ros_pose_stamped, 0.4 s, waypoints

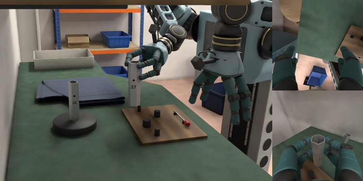R 533 57 188, 89 33 -30, 35 -94 -1, 26, tips 18 -20 131, 19 22 131, -19 22 131, -19 -21 131. L 486 334 165, 0 0 -100, 0 -100 0, 112, tips 19 66 131, 19 -66 131, -19 -66 131, -19 66 131. Camera 1014 790 436, -52 -79 -33, -84 54 3
right_pose: {position: {x: 0.5331, y: 0.0570, z: 0.1884}, orientation: {x: -0.793, y: -0.140, z: -0.583, w: 0.108}}
right_gripper: {position: 0.0262}
right_thumb: {thumb_x: 0.0185, thumb_y: -0.0201, thumb_z: 0.1311}
right_index: {index_x: 0.0186, index_y: 0.0223, index_z: 0.1310}
right_middle: {middle_x: -0.0186, middle_y: 0.0221, middle_z: 0.1311}
right_ring: {ring_x: -0.0186, ring_y: -0.0205, ring_z: 0.1310}
left_pose: {position: {x: 0.4864, y: 0.3345, z: 0.1648}, orientation: {x: 1.000, y: 0.000, z: -0.001, w: 0.001}}
left_gripper: {position: 0.1117}
left_thumb: {thumb_x: 0.0186, thumb_y: 0.0661, thumb_z: 0.1310}
left_index: {index_x: 0.0186, index_y: -0.0661, index_z: 0.1310}
left_middle: {middle_x: -0.0186, middle_y: -0.0661, middle_z: 0.1310}
left_ring: {ring_x: -0.0186, ring_y: 0.0661, ring_z: 0.1310}

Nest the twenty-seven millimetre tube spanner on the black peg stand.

right_pose: {position: {x: 0.6657, y: -0.0316, z: 0.2701}, orientation: {x: -0.756, y: -0.273, z: -0.557, w: 0.211}}
right_gripper: {position: 0.0113}
right_thumb: {thumb_x: 0.0185, thumb_y: -0.0105, thumb_z: 0.1283}
right_index: {index_x: 0.0186, index_y: 0.0083, index_z: 0.1270}
right_middle: {middle_x: -0.0186, middle_y: 0.0083, middle_z: 0.1271}
right_ring: {ring_x: -0.0186, ring_y: -0.0080, ring_z: 0.1272}
left_pose: {position: {x: 0.4862, y: 0.3345, z: 0.1648}, orientation: {x: 1.000, y: 0.002, z: -0.001, w: 0.001}}
